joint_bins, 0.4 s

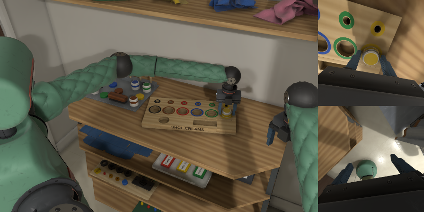R joints 70 48 -52 107 -97 115 -127, 752 -290 1079, 0 0 -100, 0 -100 0, 110. L joints 81 29 -89 70 83 -84 89, 964 166 844, 0 0 -100, 73 -68 0, 56. Torso joints 643. Camera 101 -636 1773, 41 68 -61, 84 -54 -5

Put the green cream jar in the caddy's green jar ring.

128 128 128 128 128 128 128 255 128 128 128 128 128 128 128 129 128
